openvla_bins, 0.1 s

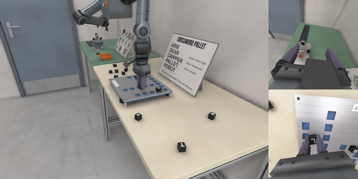R 40 -25 949, 1 90 44, -59 -35 73, 24. L -357 -711 1922, -31 0 95, 94 -17 31, 94. Base. Camera 1324, -2 -89 -45

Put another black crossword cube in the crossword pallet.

126 127 140 127 140 135 40 128 128 128 128 128 128 255 128 128 128
